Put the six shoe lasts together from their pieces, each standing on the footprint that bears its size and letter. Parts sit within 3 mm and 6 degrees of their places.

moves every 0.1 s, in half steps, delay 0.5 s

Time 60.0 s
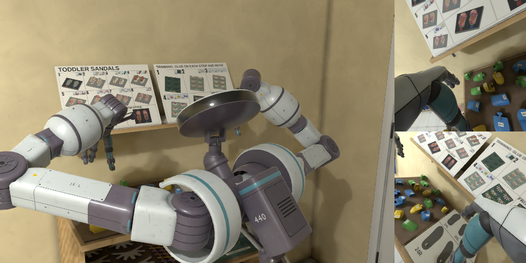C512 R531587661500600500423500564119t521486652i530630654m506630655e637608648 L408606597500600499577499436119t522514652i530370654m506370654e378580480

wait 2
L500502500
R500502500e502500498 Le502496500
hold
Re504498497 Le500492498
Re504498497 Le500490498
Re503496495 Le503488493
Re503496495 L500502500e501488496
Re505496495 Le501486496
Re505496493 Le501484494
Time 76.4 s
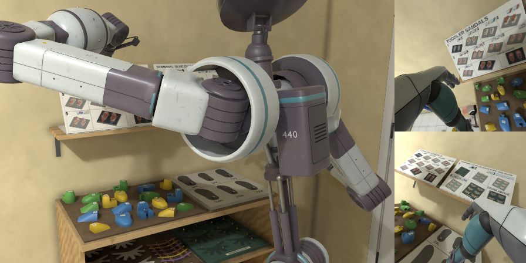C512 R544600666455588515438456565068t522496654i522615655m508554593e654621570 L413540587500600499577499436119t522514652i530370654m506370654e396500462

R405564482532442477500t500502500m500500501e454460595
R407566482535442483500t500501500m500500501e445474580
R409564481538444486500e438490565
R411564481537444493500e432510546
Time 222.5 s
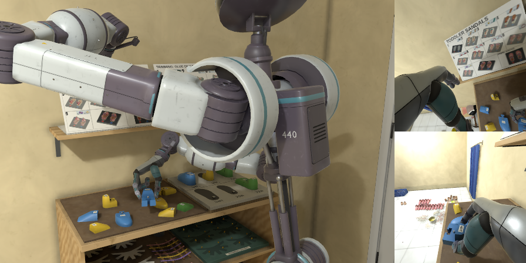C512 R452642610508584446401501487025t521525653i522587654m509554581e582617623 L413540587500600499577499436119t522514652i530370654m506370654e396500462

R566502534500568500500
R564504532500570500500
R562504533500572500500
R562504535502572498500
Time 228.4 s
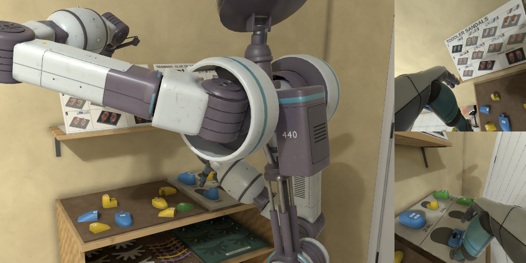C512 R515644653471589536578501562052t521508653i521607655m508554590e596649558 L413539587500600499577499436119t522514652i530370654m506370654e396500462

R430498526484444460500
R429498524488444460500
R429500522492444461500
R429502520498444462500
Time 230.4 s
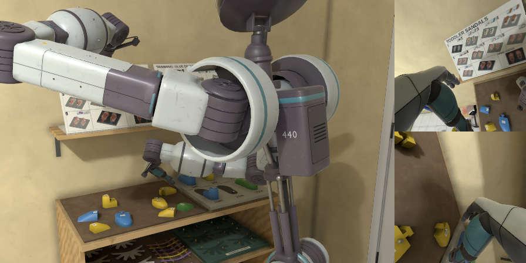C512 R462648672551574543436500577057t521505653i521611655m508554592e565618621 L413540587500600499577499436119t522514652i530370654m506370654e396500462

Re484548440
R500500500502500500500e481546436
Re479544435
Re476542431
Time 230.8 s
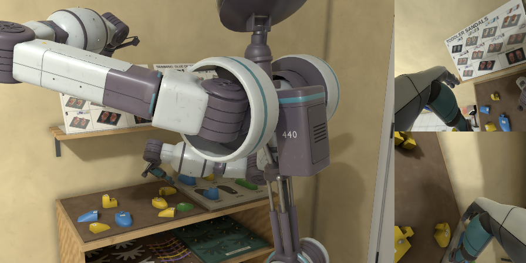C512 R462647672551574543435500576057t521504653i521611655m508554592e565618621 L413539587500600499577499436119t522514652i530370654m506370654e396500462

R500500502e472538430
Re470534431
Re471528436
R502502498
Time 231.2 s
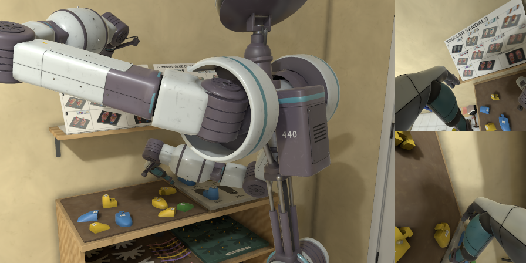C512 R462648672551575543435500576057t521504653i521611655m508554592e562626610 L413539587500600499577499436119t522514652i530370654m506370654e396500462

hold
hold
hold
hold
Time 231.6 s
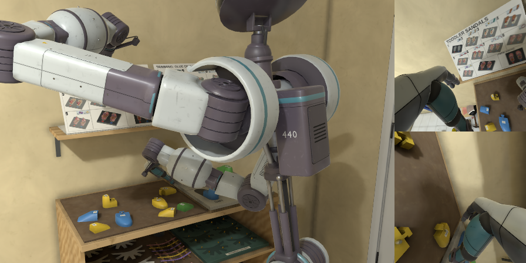C512 R462648672551575543435500576057t521504653i521611655m508554592e557634596 L413539587500600499577499436119t522514652i530370654m506370654e396499462

R500516498502500498500t500502500i500499500
R502532498502498498500t500505500i500495500
R502550498502498498500t500508500i500492500
R502554500502498498500t500510500i500490500
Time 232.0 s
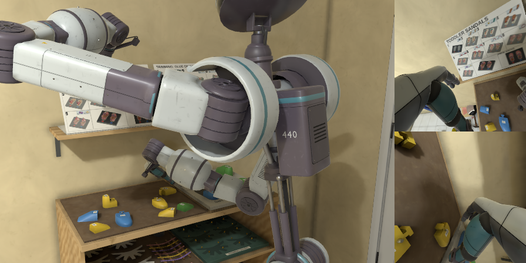C512 R462648672551575543435500576057t521504653i521611655m508554592e555636592 L413539587500600499577499436119t522514652i530370654m506370654e396500462

R502550498t500510500i500489500
R502536498500498500500t500510500i501489500
R500518498t500509500i501489500
Rt500509500i501489500
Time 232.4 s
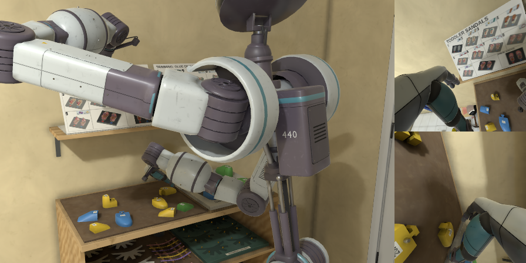C512 R462652672552573544435500576053t521508653i521608655m508554592e556637591 L413540587500600499577499436119t522514652i530370654m506370654e396500462

Rt500509500i500495500
Rt500504500
Rt501506498i501491498m500501499
Rt502514497i503481496m501500496
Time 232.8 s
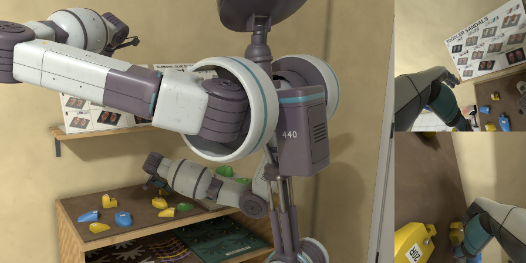C512 R463661672552573545434501575034t521520653i522595655m508554592e557638589 L413539587500600499577499436119t522514652i530370654m506370654e396500462

R500496500t502522494i504474493
R500476500i504476494m500500496
R500452502t502525494i504475493m500500496
R505428507500496500500m500500496
R515420513500490500500m500500496
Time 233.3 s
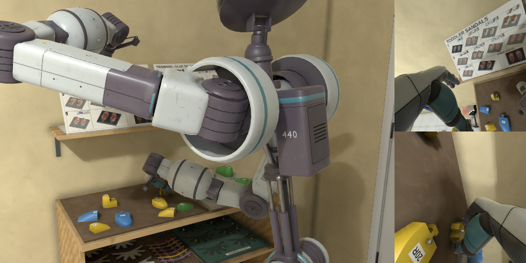C512 R463661672552573545434501575026t521525654i522590655m508554592e558638589 L413539587500600499577499436119t522514652i530370654m506370654e396500462

R535434532500476500500
R555458552498460500500m500500496
R578484574498444500500
R589494586498436500500e658480544
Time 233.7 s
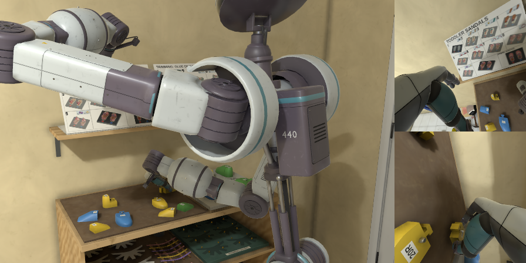C512 R463657672552573545434500575024t522526653i523587654m509554587e557638589 L413539587500600499577499436119t522514652i530370654m506370654e396500462

R594500591500432500500m500501498e642484519
R591500588498434502500e619484505
R589498586498436502500e600476511
R584498585500440502500e582468520
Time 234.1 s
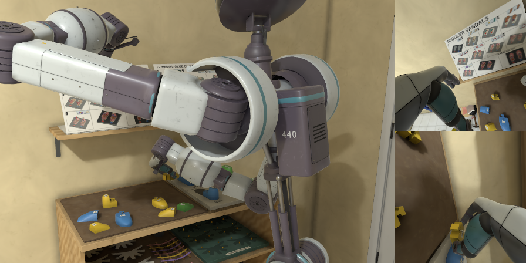C512 R468644678543573553422501563024t521525653i523587654m509554582e567636596 L413540587500600499577499436119t522514652i530370654m506370654e396500462

R582502584500442502500e563466528
R580504584498442502500e542464535
R578504582498444502500e533452551
R565506573498452502500e525448554
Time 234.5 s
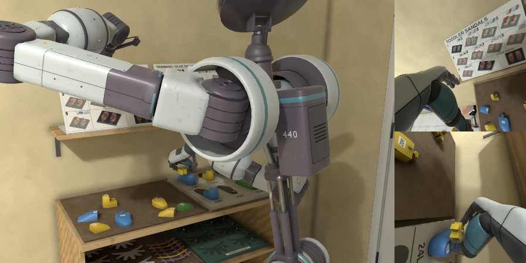C512 R485643696516573566402502522025t521525653i523587654m509555579e596632602 L414539587500600499577499436119t522514652i530370654m506370654e396500462

R554514558498462500500e512456549
R534528536498476500500
R514534518500490500500
R502530502
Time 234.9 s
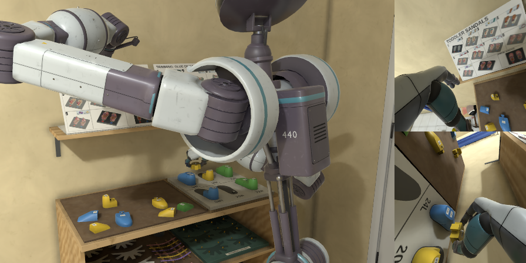C512 R500643713487573567402501480025t521525653i523587654m509555579e609625608 L413540587500600499577499436119t522514652i530370654m506370654e396500462

R500516500
R502506500
hold
hold
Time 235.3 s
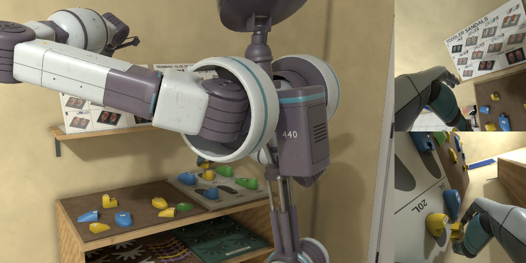C512 R511646725468574560412500453025t521525653i523587654m509555579e612617616 L414540587500600499577499436119t522514652i530370654m506370654e396500462

R500502500
Rt504525495m500501500
hold
hold
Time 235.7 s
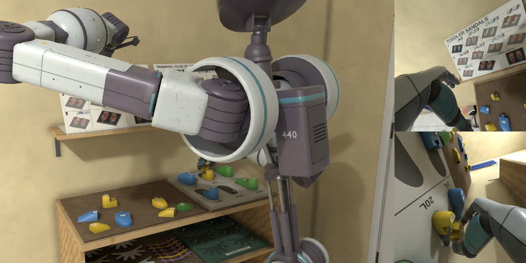C512 R511650725468574560412500452025t521525653i523587654m509555579e611618616 L413539587500600499577499436119t522514652i530370654m506370654e396500462

hold
hold
R499504496
R497506496500502500500
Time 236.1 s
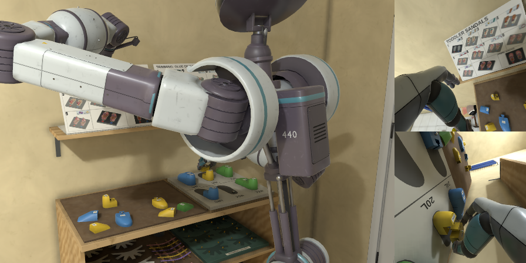C512 R511651725468574560412500452025t521525653i523587654m509555579e611618616 L413540587500600499577499436119t522514652i530370654m506370654e396500462

R497508496
R500506498
R500506500
R500506500
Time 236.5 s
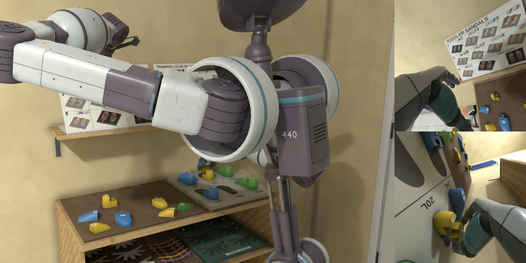C512 R511651725468574560412500452025t523525653i523587654m509556579e611618616 L413539587500600499577499436119t522514652i530370654m506370654e396500462

R500506500
R500508500
R500510500
R500500500
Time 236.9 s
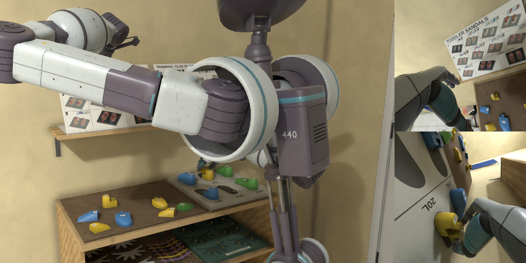C512 R511653724469574560412500453025t523525653i523587654m509556579e611619615 L413539587500600499577499436119t522514652i530370654m506370654e396500462

hold
hold
hold
hold
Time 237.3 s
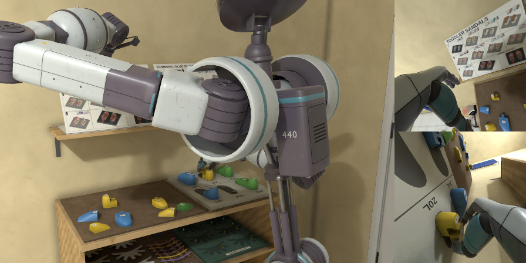C512 R510653724469574560412500453025t522526653i523587654m509556579e611619615 L413539587500600499577499436119t522514652i530370654m506370654e396500462

hold
hold
R500498500505500503500
R502494498512500508500
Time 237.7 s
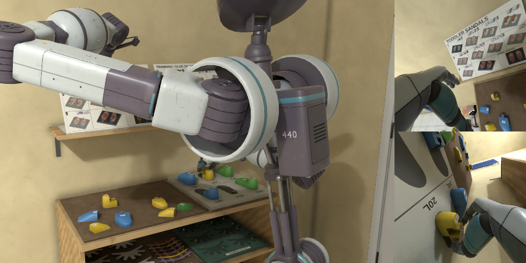C512 R511653724469574560412500453025t522526653i523587654m509556579e611619615 L413540587500600499577499436119t522514652i530370654m506370654e396500462

R502496498512500508500
hold
R500500500
R500504500
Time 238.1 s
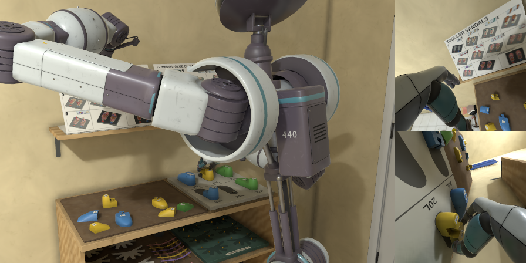C512 R511653724469574560412500453025t522526653i523587654m509556579e611619615 L413539587500600499577499436119t522514652i530370654m506370654e396500462

R500508500
R500506500
R500506500
R500508500
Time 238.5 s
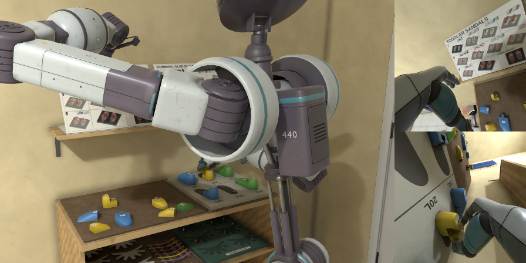C512 R511652724466569564412500453025t523525653i523587654m509556579e612621612 L413539587500600499577499436119t522514652i530370654m506370654e396500462

R500510500
R500512500
R500512500
R500512500500498500500
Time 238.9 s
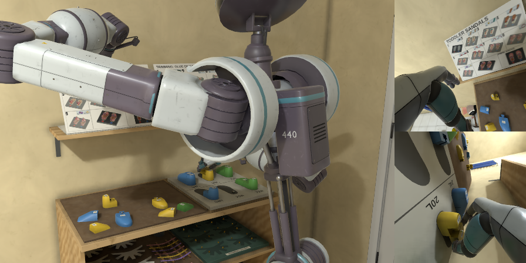C512 R511654724466569564412500453025t523525653i523587654m509556579e612621612 L413539587500600499577499436119t522514652i530370654m506370654e396500462

R500510498
R500512498
R500512498t501525494
R500510500
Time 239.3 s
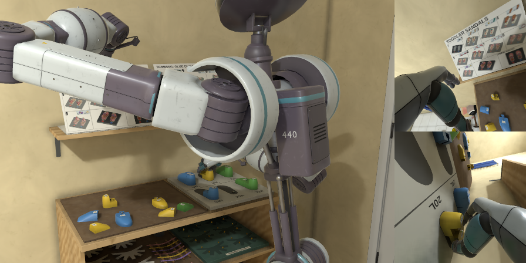C512 R511656724466569564412500453025t523525653i523587654m509556579e611622611 L413539587500600499577499436119t522514652i530370654m506370654e396500462

R500508500
hold
hold
R500500500
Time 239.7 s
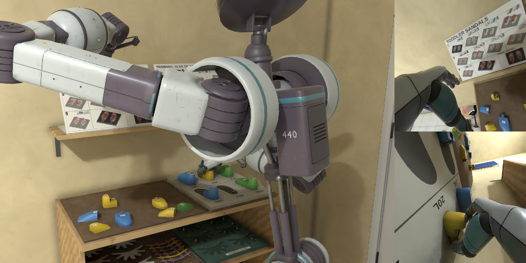C512 R511658724465569564412500452025t523525653i523587654m509556579e611622611 L413539587500600499577499436119t522514652i530370654m506370654e396500462

hold
hold
hold
hold
hold
